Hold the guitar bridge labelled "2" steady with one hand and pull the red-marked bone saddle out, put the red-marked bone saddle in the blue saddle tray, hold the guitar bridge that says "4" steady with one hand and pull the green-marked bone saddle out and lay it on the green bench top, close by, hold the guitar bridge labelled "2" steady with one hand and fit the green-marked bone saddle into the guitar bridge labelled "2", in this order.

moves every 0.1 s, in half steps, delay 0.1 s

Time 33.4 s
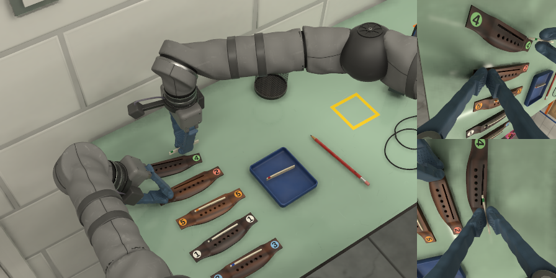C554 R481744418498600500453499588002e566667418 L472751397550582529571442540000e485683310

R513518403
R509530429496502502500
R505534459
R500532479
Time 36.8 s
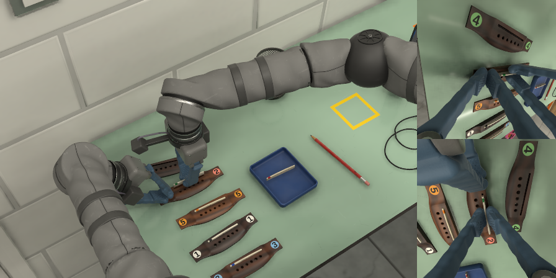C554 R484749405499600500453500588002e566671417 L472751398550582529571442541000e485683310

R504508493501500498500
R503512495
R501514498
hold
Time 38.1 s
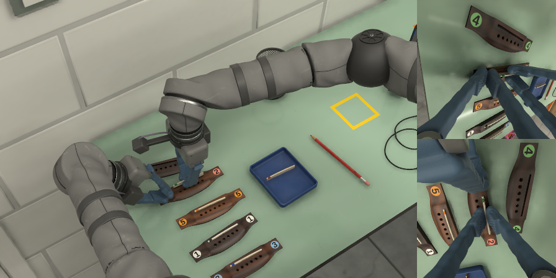C554 R483750405497600499453500588002e567672418 L472751398550582529571442540000e485683310

hold
hold
hold
R498478508 L502498497
R498454520501500498500 L502484497
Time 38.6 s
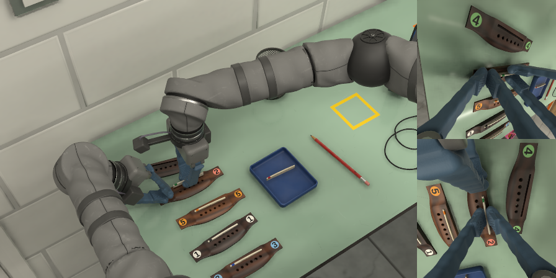C554 R483750405497600498453500588002e567672418 L472751398550582529571442541000e485683310

R494438550 L501476498
R491440578500500496500 L502472501
R488460607 L499474502
R488482616502500497500 L500476500
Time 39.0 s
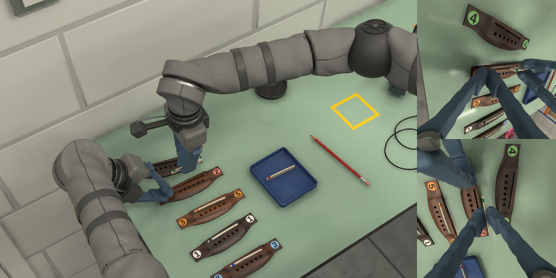C554 R482741413498600499453500588002e566666419 L472748397550582528571443541000e483682308

R490508603504500498500 L498476499
R493522579504500498500 L500476500
R496522546 L500480500
R497518521 L500486500
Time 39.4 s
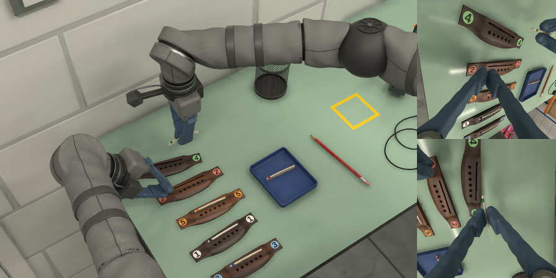C554 R481742429500600499453501588002e562665414 L472745397550582529571443541000e482681307

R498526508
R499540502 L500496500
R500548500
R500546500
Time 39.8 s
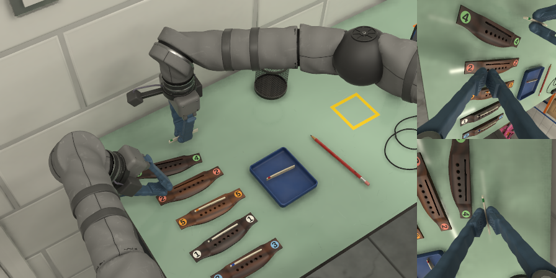C554 R480746430500600500453500588002e560668412 L472743397550582528571443541000e482680307

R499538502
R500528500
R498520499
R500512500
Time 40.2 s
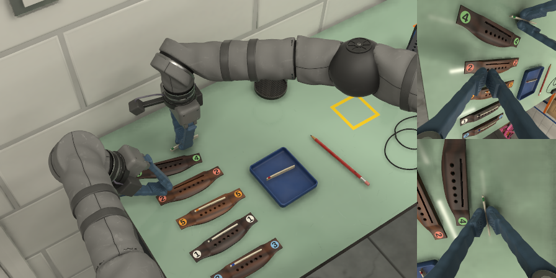C554 R480752430500600500453500588002e560670410 L472743397550582528571443541000e482680307

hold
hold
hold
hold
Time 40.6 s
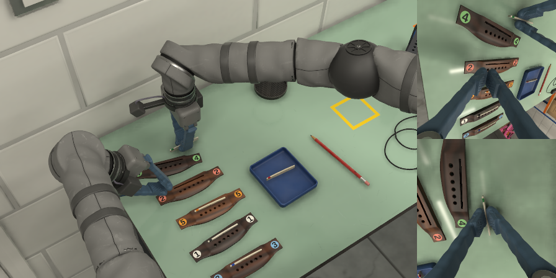C554 R480753431499600500453500588002e560671410 L472743397550582528571443541000e482680307

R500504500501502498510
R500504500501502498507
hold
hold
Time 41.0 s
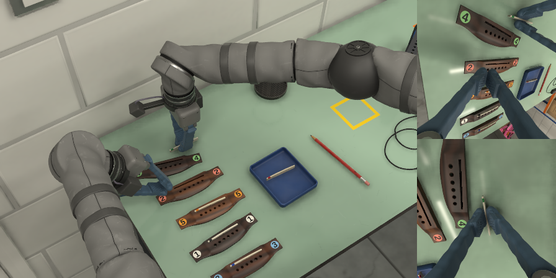C554 R480753430500600500454500589002e559671409 L472743397550582528571443541000e482680307

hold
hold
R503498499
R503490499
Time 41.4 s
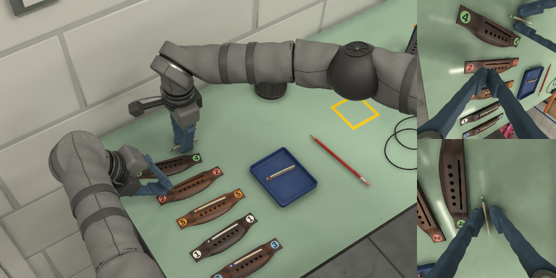C554 R480753431500600500454500589012e559671409 L472743397550582528571443541000e482680307

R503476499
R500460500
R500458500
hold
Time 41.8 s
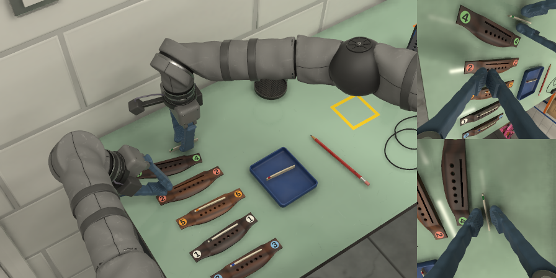C554 R480749431500600500454500589013e560668411 L472743397550582528571443541000e482680307

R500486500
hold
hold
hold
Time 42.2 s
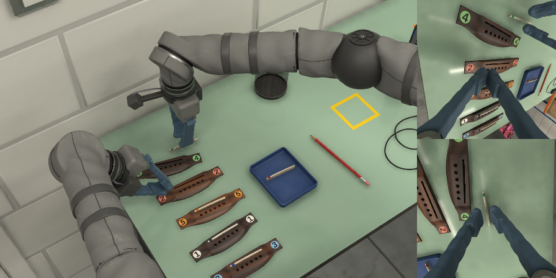C554 R480747430500600500454500589013e560667412 L472743397550582528571443541000e482680307

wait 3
R500498500
hold
hold
L498514499500484500500
L497526501500472500500e481524449
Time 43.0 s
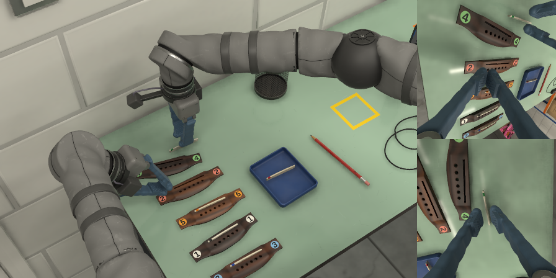C554 R480746430500600500454500589013e560667412 L472743397549582529570443542000e481681306

L496528500500472500500
hold
hold
hold
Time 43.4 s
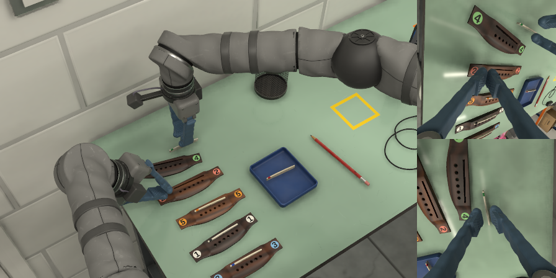C554 R480746431500600500454500589013e560667412 L472747398546582535565443550000e480684301

hold
hold
R501518498 L500516500
R499534497 L502530501
R499542497500498500500 L502538501
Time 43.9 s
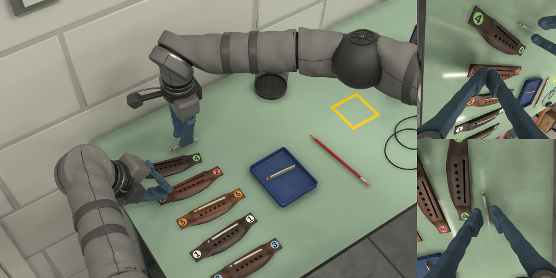C554 R480747430500600500454500589013e560668411 L472748397545582535565443550000e480684301

R498534499 L501536503
R500522500 L499524502
hold
L500516500
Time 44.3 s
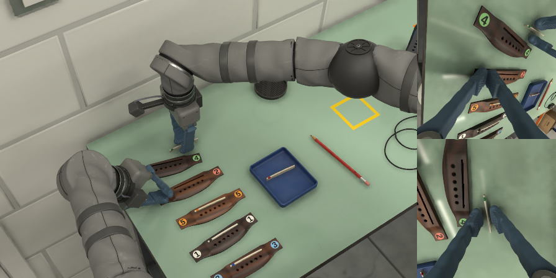C554 R480752430500600500453500588013e559670409 L472751398546582535565442550000e481685302

R499502502
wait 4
R497502501
hold
hold
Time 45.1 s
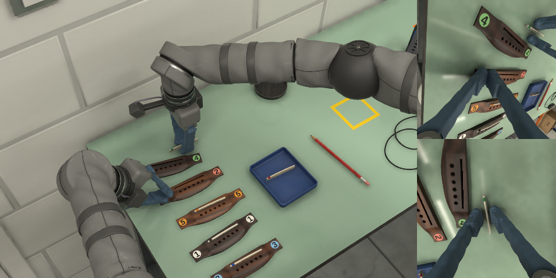C554 R480753430500600500453500588013e559670409 L472751398546582535565442550000e481685302

hold
hold
R499500502500500500487
hold
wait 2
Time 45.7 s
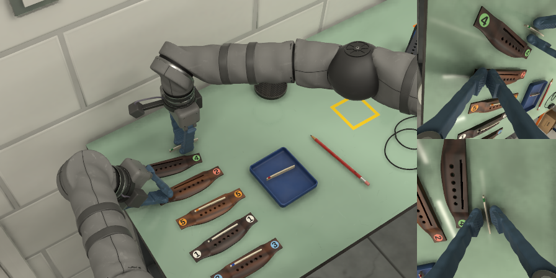C554 R480753430500600500453500588002e559670409 L472751398546582535565442550000e481685302

hold
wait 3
R500488500
R499474497
R500460488499500502500
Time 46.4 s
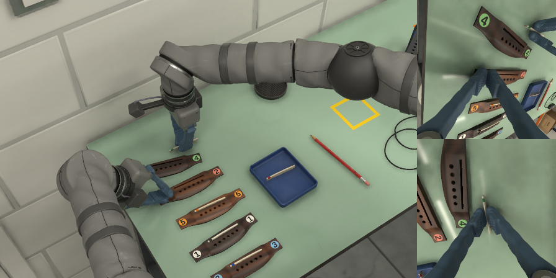C554 R480752430500600500453500588002e559670410 L472751398546582535565442550000e481685302

R503454472
R507458441496500502500
R510466416
R513484394496502502500
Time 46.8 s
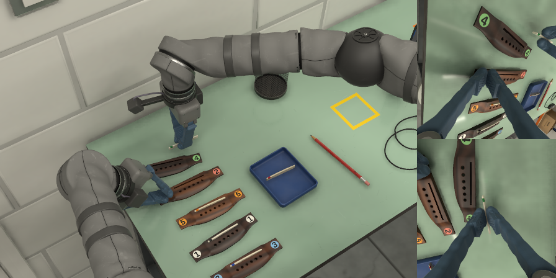C554 R481745425499600500453499588002e564667416 L472751398546582535565442550000e481685302

R514502390
R512518405496500502500
R508528431496500502500
R504532461
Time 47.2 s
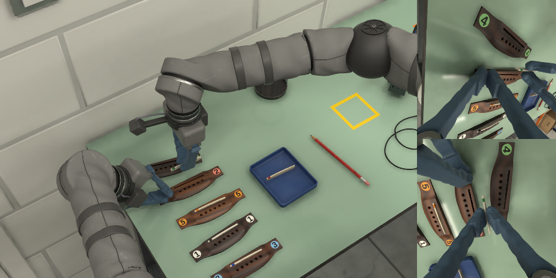C554 R483745408497600499454499589002e567669419 L472751398546582535565442550000e481685302

R502532480
hold
R499512497
R500506500
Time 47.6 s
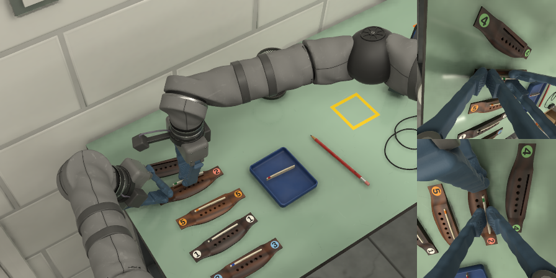C554 R483749405497600498454500589002e567671418 L472751398546582535565442550000e481685302

hold
hold
hold
R499502502497500498500
R499504502495500497500
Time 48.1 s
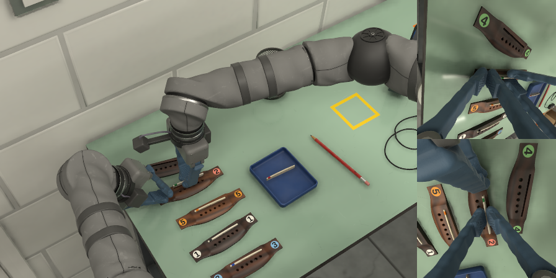C554 R483750405496600498454500589002e567672418 L472751398546582535565442550000e481685302

R499508502
R499508502497500498500
R503508502
R507506504
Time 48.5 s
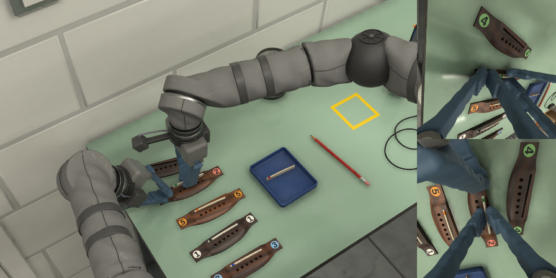C554 R483750405498600495454503589002e566672417 L472751398546582535565442550000e481685302

R507506504501500498500
R505506503503500495500
R503510502504500493500
R502512501
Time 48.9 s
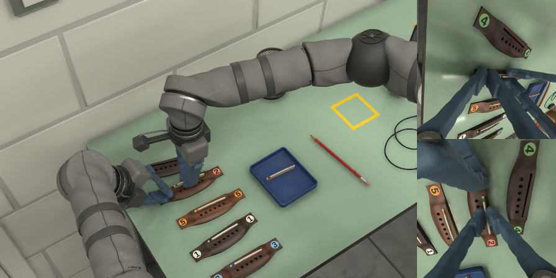C554 R484751405499600496454503589002e566672417 L472751398546582535565442550000e481685302

hold
R500508500
R500506500
R498504499
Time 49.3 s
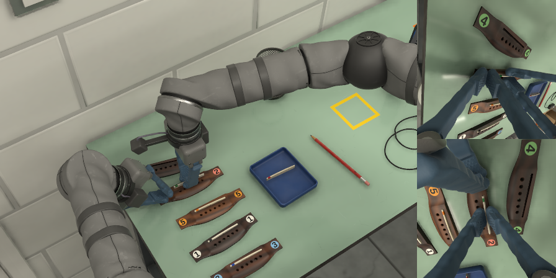C554 R484751405501600497454503589002e565672416 L472751398546582535565442550000e481685303

hold
R500504500
hold
hold
R500504500498500499510
R500504500498500499505
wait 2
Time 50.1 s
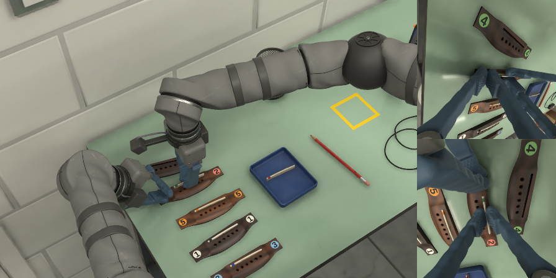C554 R484751405501600497454503589014e565671416 L472751398546582535565442550000e481685303

R500504500500500500500
R499496502503500502500
R500488504508500502500
R500486504
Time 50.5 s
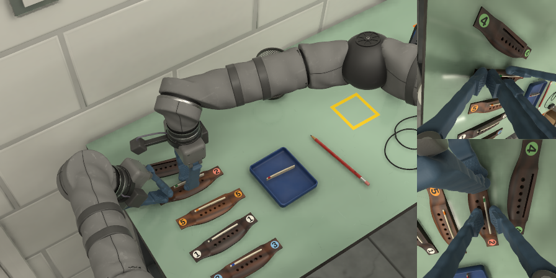C554 R484751405501600498454503589011e565671416 L472751398546582535565442550000e481685302

hold
hold
hold
R498500499
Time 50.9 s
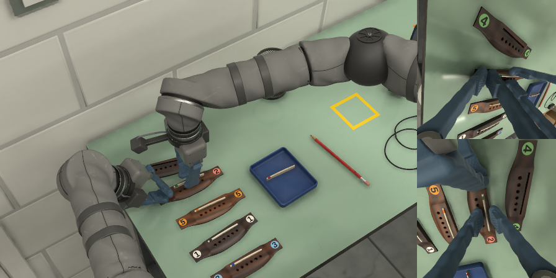C554 R484749405500600500454500589011e565670417 L472751398546582535565442550000e481685302

hold
hold
R500500500500500500489
hold
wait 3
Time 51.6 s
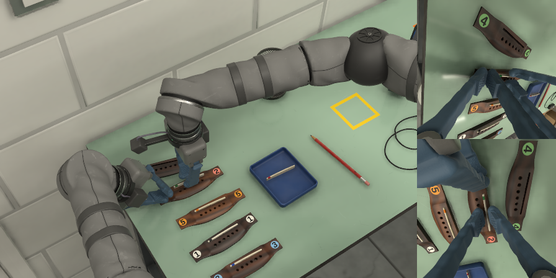C554 R484749405500600500454500589000e565670417 L472751398546582535565442550000e481685302

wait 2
R497506501
R498510499
R498514499
R500514500
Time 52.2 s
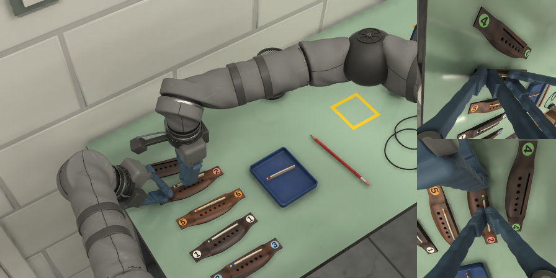C554 R484750405500600500454500589000e565671416 L472751398546582535565442550000e481685302

R500516500
R500520500
hold
hold
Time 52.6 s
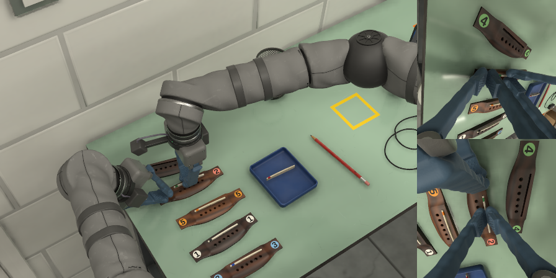C554 R483751405500600500454500589000e565671416 L472751398546582535565442550000e481685303

hold
R501508498
R501504498500500500510
R501502498498500499505
hold
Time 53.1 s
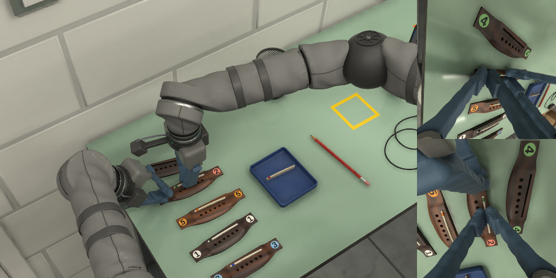C554 R483751405500600500454499589000e565671416 L472751398546582535565442550000e481685302

hold
R500502500500500500500
hold
R502500501 L501514498
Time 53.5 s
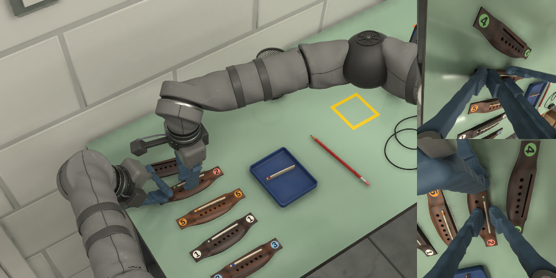C554 R483751405500600500454500589011e565671416 L472751398546582535565442550000e481685303

R502490501 L501498498
R502474501 L500482496
R504454500 L500462493
R510434499500500500534 L497442489500500500540
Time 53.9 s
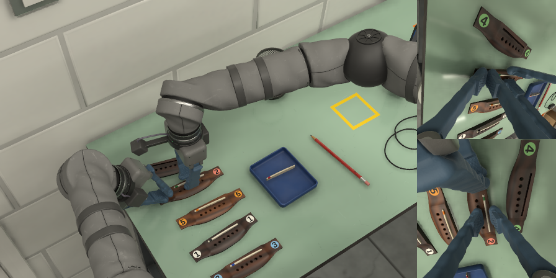C554 R484749405500600500454500589011e566669417 L472750398546582535565443550000e480685301

R529418498 L494428475500500500540
R546408497 L489422459500500500540
R554414495 L486418445500500500540
R550432494 L484422437500500500540
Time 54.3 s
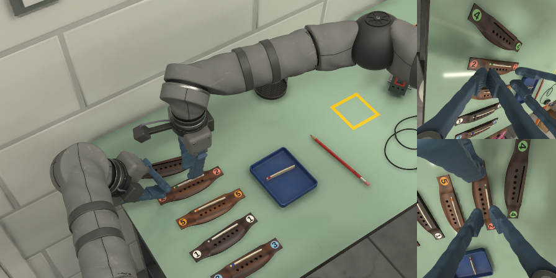C554 R488736405499600500454499589025e571662424 L471739393545582535565443550009e475681293

R535458495 L484436440501500498525
L488452449
L491470467499502497500
R502498501
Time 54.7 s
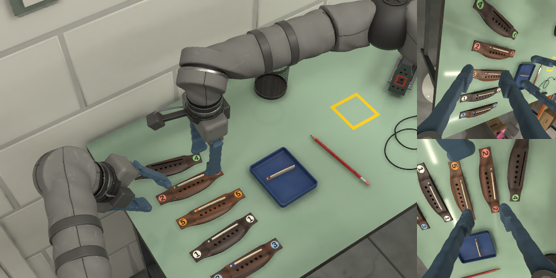C554 R494729404500600500454500589045e574659427 L468729384545582536565443550045e471678283

hold
hold
hold
hold
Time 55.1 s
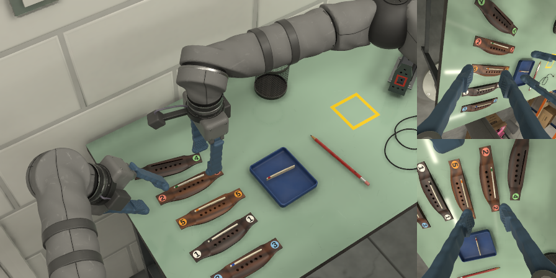C554 R494729404500600500454500589045e574659427 L468728383546582535565443550045e471678283

hold
hold
hold
hold
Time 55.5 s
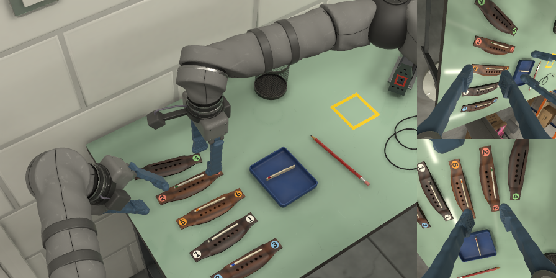C554 R494729404500600500454500589045e574659427 L468728383546582535565443550045e471678283

hold
hold
hold
hold
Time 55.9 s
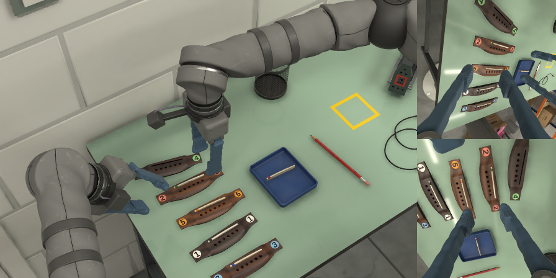C554 R494729404500600500454500589045e574659427 L468728383546582535565443550045e471678283

done
